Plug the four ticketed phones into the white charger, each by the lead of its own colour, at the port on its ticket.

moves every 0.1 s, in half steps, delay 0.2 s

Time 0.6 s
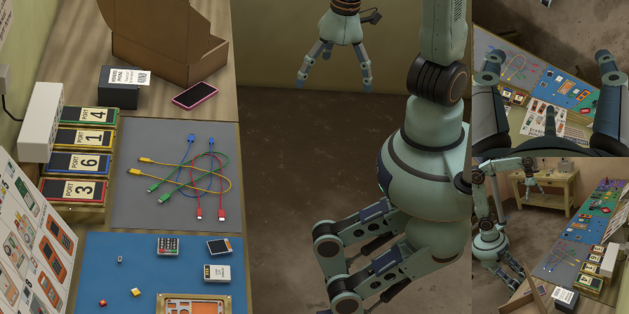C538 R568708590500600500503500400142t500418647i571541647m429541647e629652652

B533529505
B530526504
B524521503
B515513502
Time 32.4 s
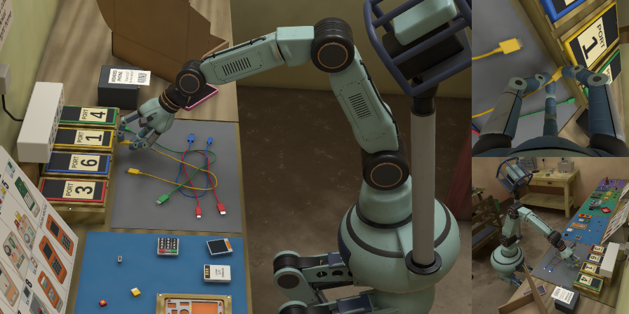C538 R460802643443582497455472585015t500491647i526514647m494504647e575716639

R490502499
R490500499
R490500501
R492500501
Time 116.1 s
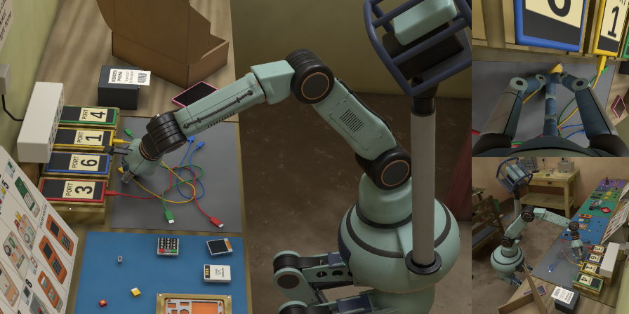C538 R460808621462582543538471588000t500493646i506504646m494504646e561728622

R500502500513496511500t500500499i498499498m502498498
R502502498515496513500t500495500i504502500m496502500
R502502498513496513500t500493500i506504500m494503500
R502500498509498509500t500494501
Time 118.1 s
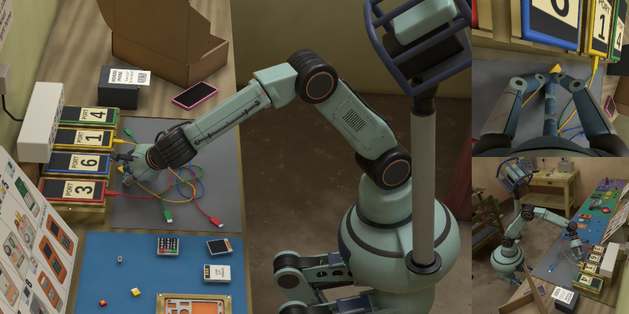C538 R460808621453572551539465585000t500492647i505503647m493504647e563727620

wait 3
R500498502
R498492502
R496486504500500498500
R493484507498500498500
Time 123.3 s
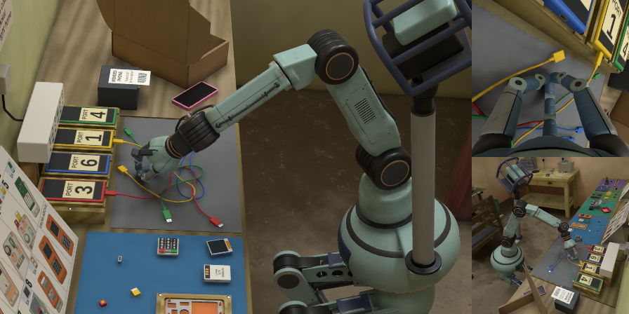C538 R468807623446577534513467594000t500491646i506503647m493503646e574718627

R500496502500480502500
R498494504500472502500
R498496504500466500500
R498498502500464500500
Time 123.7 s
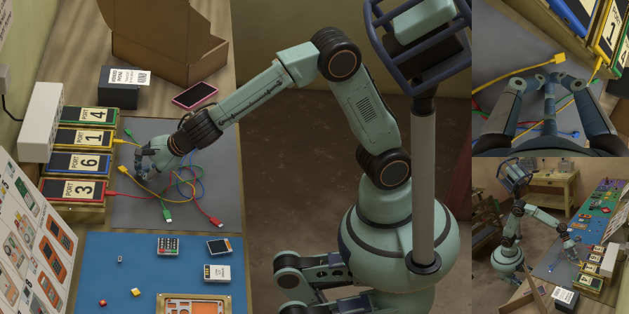C538 R468807623442576528503467594000t500491646i506503647m493503646e576716629

R498496502500462500500
R498496504500462500500m504498498
R498496504500466500500
R498498502500468500500
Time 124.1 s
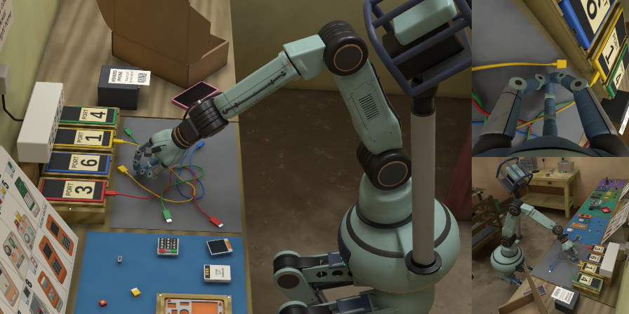C538 R468806623436576511477467592000t500491646i506503647m493503646e580714632

R498498500500468500500t500503499i496498498
R498496502500470500500t500496500i503501499m498502499
R496496502500470502500t500487500i512507500m489507500
R496496500500468502500t500483500i517509500m484509500
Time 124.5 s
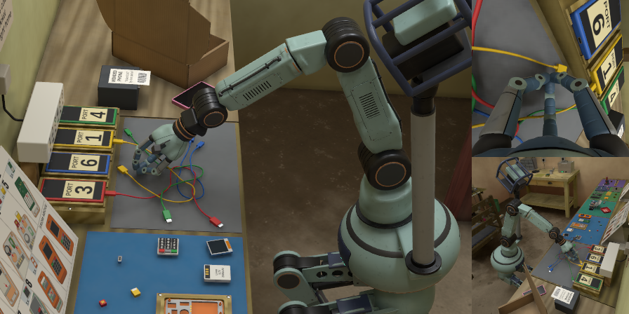C538 R467806623436576496456467584000t500491647i506503647m493503647e581713634

R498496500500466500500i514508500
R496496500500462500500t500494500
R494496501498460502500i503502500m497502500
R496496502498462502500
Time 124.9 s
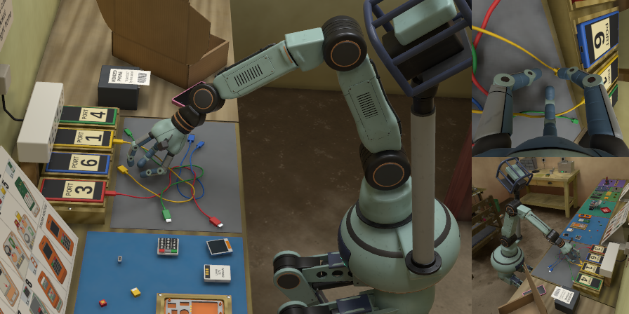C538 R467805624438576481437467571033t500475646i521511647m479511646e581713636

R496494502500462500500m500501500
R496494502500462500500t500501500i499500500m501501500
R496498502500462500500
R496498502500464502500
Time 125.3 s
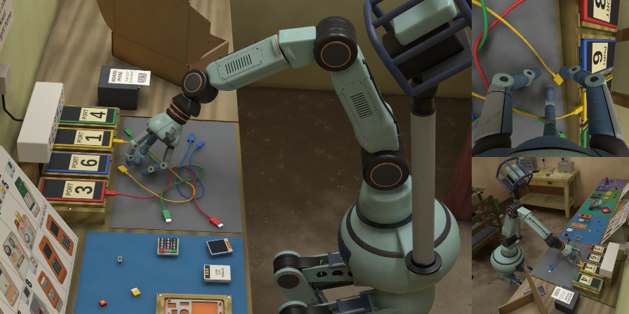C538 R466804623446576463420467550036t500474646i523512647m477512646e577715639

R496498502500464502500
R496498502500464500500
R496498500500464500500
R494500502500462500500
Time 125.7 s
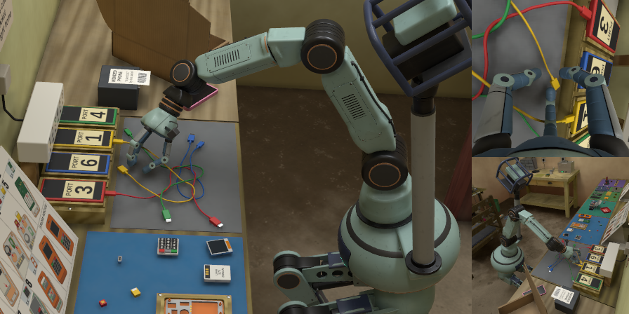C538 R465803624458575450409467526034t500475646i522512646m478513646e571719642

R494500502498462500500
R496502502498464500500
R496502502500464500500
R496500500500464500500
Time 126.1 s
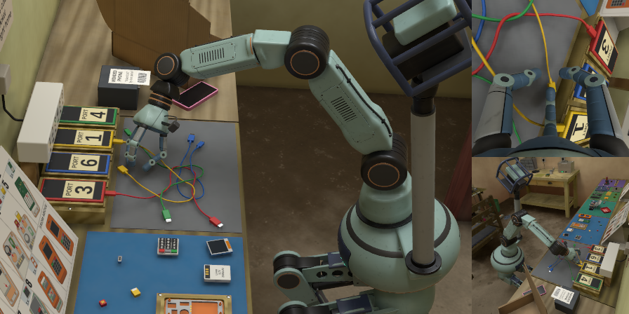C538 R465803624474575439406467500034t500475646i522512646m478513646e562726645

R494502501500464500500
R494502501500464500500
R496500500498464500500
R496500500498462500500
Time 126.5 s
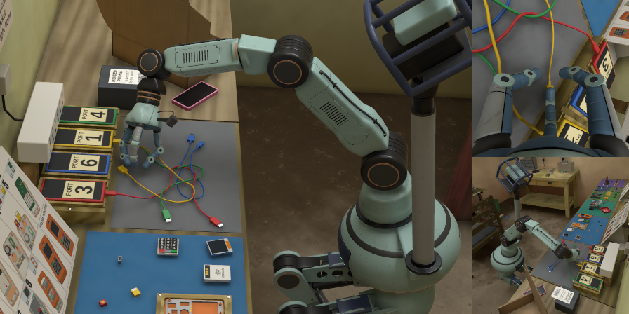C538 R464803624491575434409467474034t500475646i522512646m478513646e554734647

R494502501500462500500
R494502499500464500500
R496500498498464500500
R498500498498466500500
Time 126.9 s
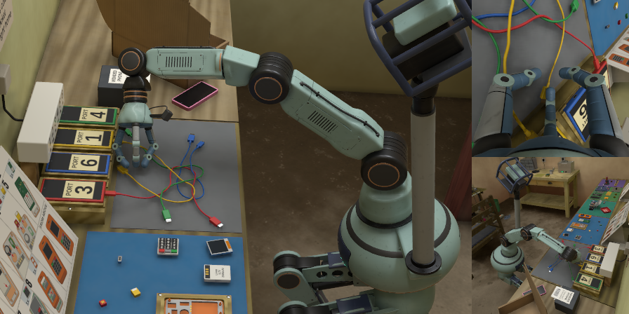C538 R464803624510575434420467449034t500475646i522512646m478513646e544748649

R500504498500478500500
Rm497504501
R502504496498496498500m495506502
R500504496m495506502
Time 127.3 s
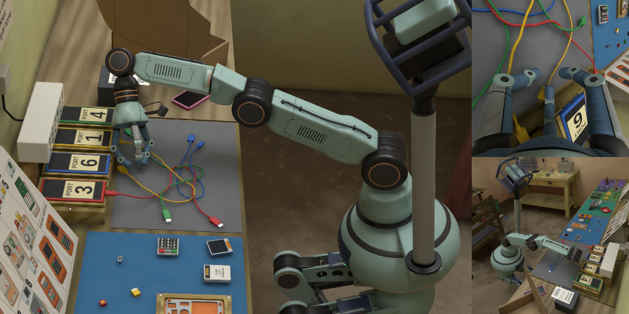C538 R464802625522575438432466435031t500475646i522512646m482509645e535768651

Rm495506501
Rm494506501
hold
R502504496m493507501
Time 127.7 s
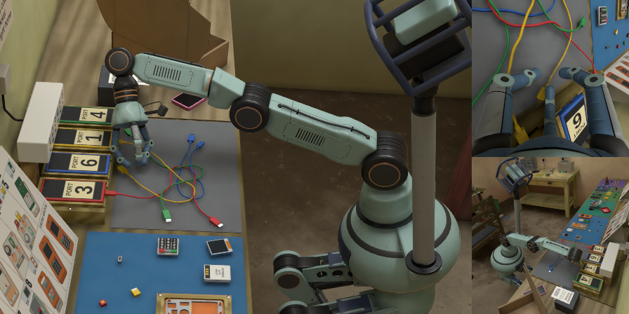C538 R464802624523575437432466435032t500475646i522512646m481510646e534772651

R503500494
R509492493506502499500m492507501
R517484491512506499500
R521476490520516500500m498500500
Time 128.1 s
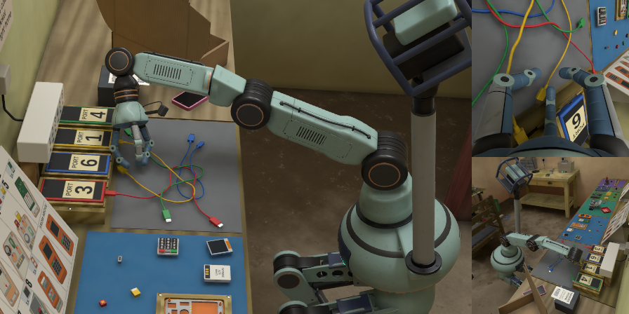C538 R464802624522575438432466435035t500475646i522512646m478514647e534769651

R519474492528528500500m503496499
R517476491534536497500m504496499
R511480491534544493500
R505486494532550493500m502498500
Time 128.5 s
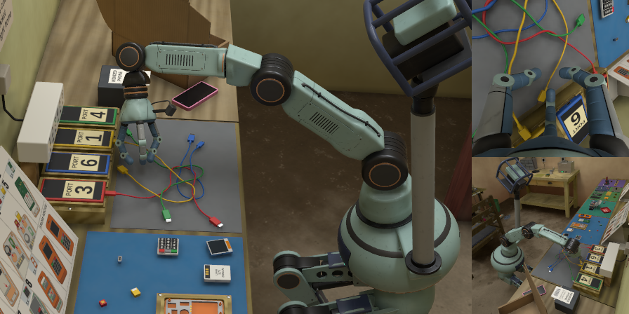C538 R468797622514584448422477442037t500475646i522512646m475515647e544747645

R504490496532552495500
R502492496528552500500
R500494496526554502500
R500494496524556502500
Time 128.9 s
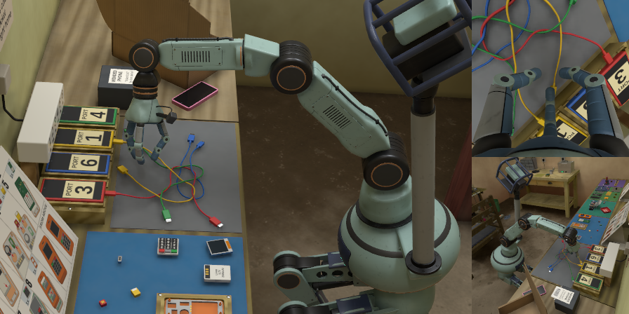C538 R469795622502594467405492471035t500475646i522512646m478513647e554734640

R498496496520556504500
R498498498519556506500
R496498498519558510500
R496500498515558513500
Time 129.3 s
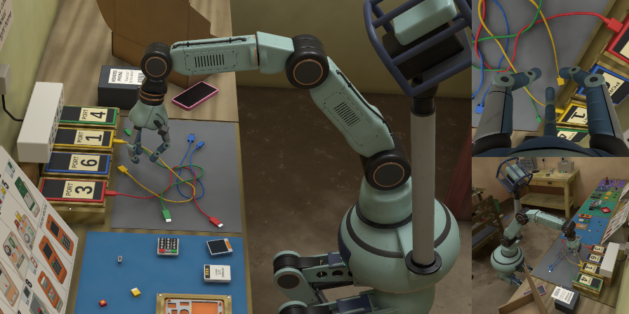C538 R468794622489598486401491511034t500475646i522512646m478512647e561726635

R496500498513558515500
R496502498511556517500
R496502498510556519500
R494504501508556521500
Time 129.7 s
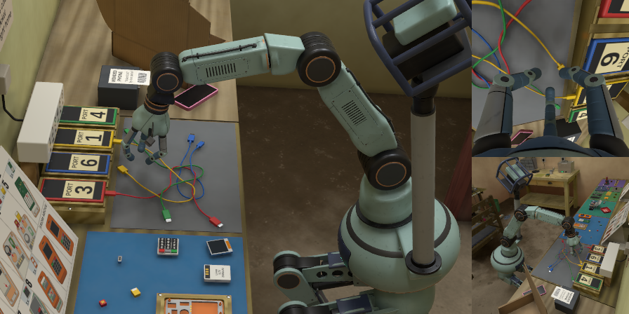C538 R467794622477597505416478550034t500475646i522512646m478512647e566722632

R492504501508556523500
R492504501506554528500
R494506501505554530500
R494508501501552532500
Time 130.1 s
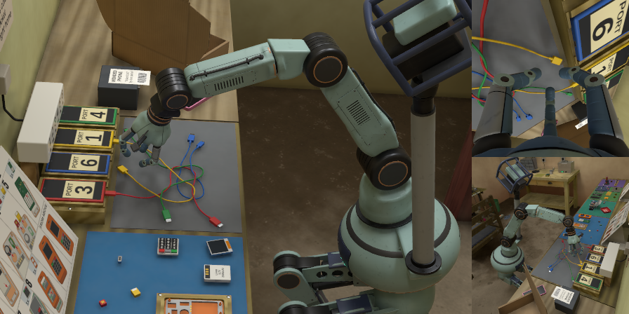C538 R465795622467591523449462577034t500475646i522512646m478512647e569721629

R492510501499550534500
R490510503499550536500
R488512503497548536500
R484518503495546535500
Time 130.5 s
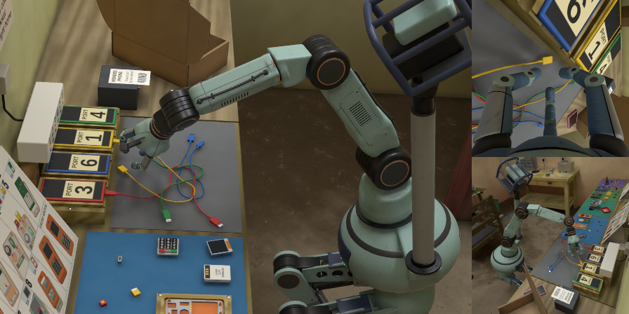C538 R463796623457582539492454588034t500475646i522512646m478512647e569721626

R480522504493542533500
R478524504492530527500
R478522504494520519500
R484518503495512508500
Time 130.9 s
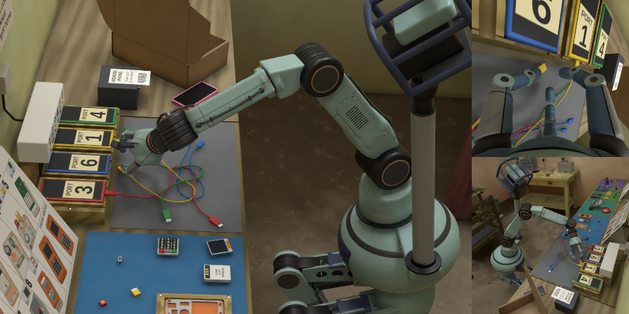C538 R459800624452572550532461586034t500475646i522512646m478512647e566724623

R490510503
R496504502500500502500
R498502500
hold
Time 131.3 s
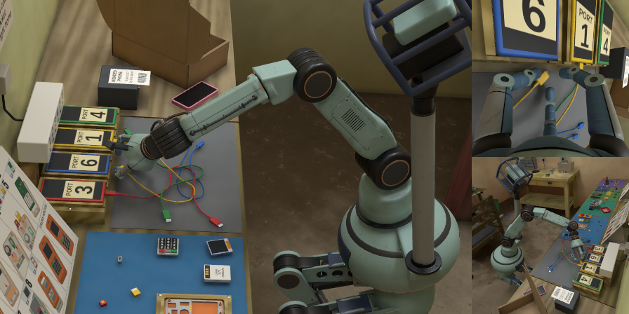C538 R456803625452571552540465585034t500475646i522512646m478512647e562727621

hold
R500504504500500498500
R499508506500502496500
R498512504
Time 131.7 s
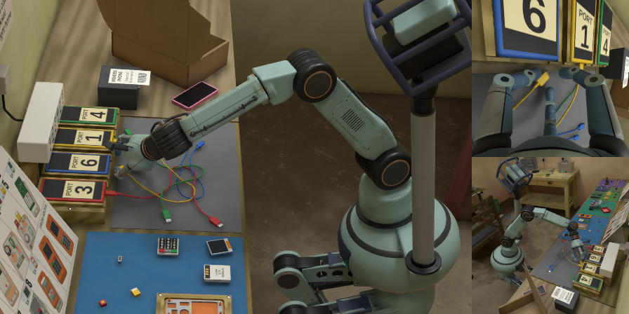C538 R456803625451570552540465585034t500475646i522512646m478512647e562727621

R500510502
R500508500
R500508500
hold
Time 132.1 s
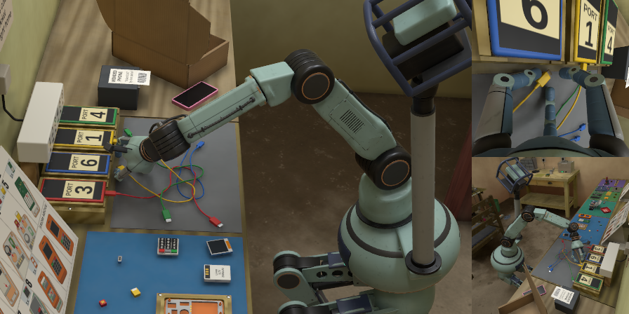C538 R456806626453571552540465584034t500475646i522512646m478512647e561728621

hold
Rt500505500i496498500m505498500
hold
Rt500505500i496498500m505498500
Rt500505500i496498500m505497500
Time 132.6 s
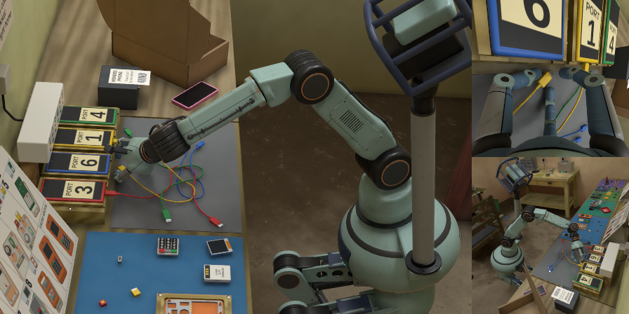C538 R456806626453571552540465584032t500476646i521512647m479512647e561729621

Rt500505500i496498500m504497500
Rt500505500i496498500m505497500
Rt500499500i496498500m501499500
Rt500499500i496498500
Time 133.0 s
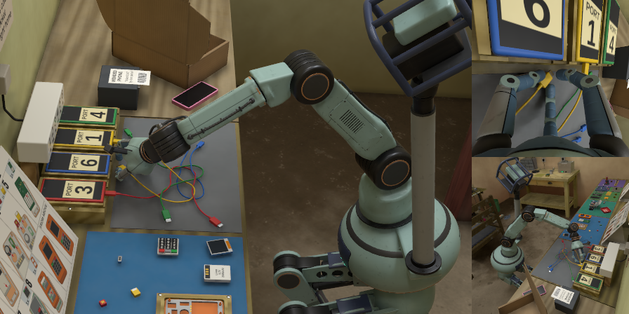C538 R456807626453571552540465584020t500483647i516509647m484509647e561729621

Ri496497500
Ri495497500
Ri495497500
Ri495497499
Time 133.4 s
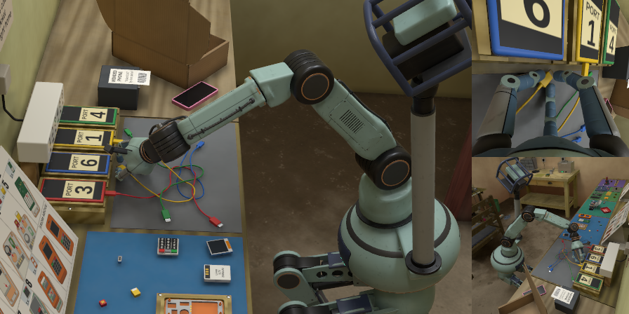C538 R456806626453571552540465584017t500482647i512507647m485509647e561729621

Ri495497499
Rt500504499i497499499m504497498
Rt500507497i495497496m509495495
Rt500505498i498499498m506496497
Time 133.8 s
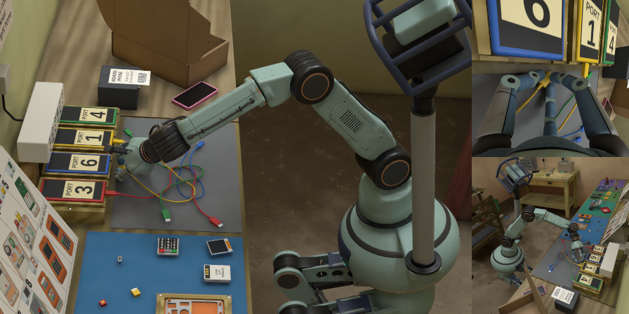C538 R456806626453571552540465584012t500482647i506503646m485509647e561729621

Rt500505498i498499499m505495498
R500502500m503494499
Rm504495498
Rt500503499i498499499
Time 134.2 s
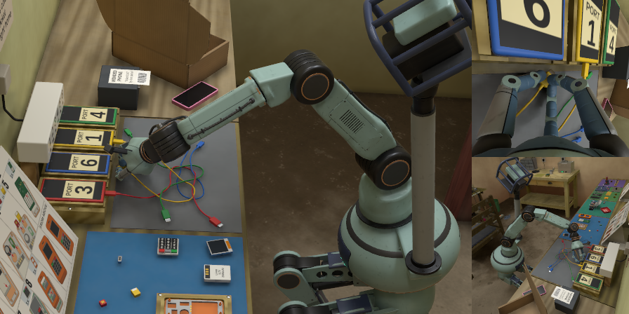C538 R456806626453571552540465584005t500484646i503501644m489509646e561729621

Rt500504499i497498498m505495497
Rt500504498i496498497m506494496
Rt500505498i495497497m507494496
Rt500505497i494497496m508493495
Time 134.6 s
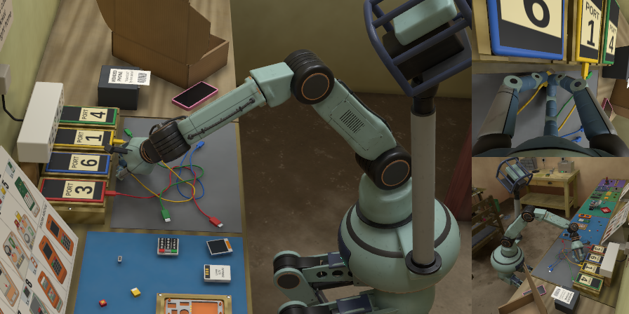C538 R456806626453571552540465584003t500487645i502501644m490508646e561729621

Rt500506497
hold
Rt500502499i500500499m504495497
Rt500495500i511506502m496500499
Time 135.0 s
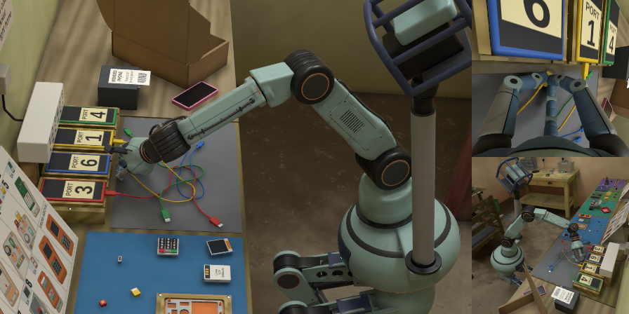C538 R456806626453571552540465584002t500487645i501501643m490508646e561729621

Rt500490501i517510503m490503501
Rt500490502i516510504m489504502
R500502500t500491502i510506502
Rt500494501
